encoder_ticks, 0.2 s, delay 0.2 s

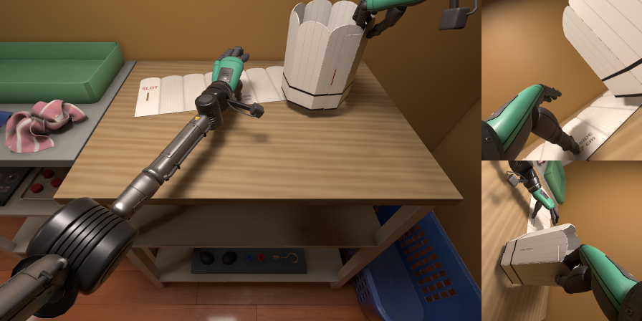R joints 82 37 -33 66 71 -71 -64, 736 -280 1012, 54 -15 -83, 40 91 9, 0, tips 16 41 124, 21 53 125, 4 52 125, -13 50 121, -28 50 109. L joints 61 -1 -34 49 -58 -11 83, 814 -4 863, 78 -21 -59, -57 15 -81, 96, tips 15 12 123, 21 -106 124, 4 -106 125, -13 -107 122, -28 -104 102. Torso joints 174. Base. Head 0 36. Camera 180 0 1214, 66 0 -75, 0 -100 0
2983,2466,1669,2802,2854,1246,1325,0,16,41,124,21,53,125,4,52,125,-13,50,121,-28,50,109,2738,2038,1661,2609,1385,1926,2988,96,15,12,123,21,-106,124,4,-106,125,-13,-107,122,-28,-104,102,174,0,0,2048,2047,2457

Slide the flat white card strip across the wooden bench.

2986,2463,1668,2796,2854,1246,1322,0,16,55,119,20,42,120,5,49,123,-12,47,120,-28,50,109,2718,2053,1640,2634,1361,1912,3027,96,15,13,123,21,-106,124,4,-106,125,-13,-107,122,-28,-104,102,173,0,0,2048,2047,2457
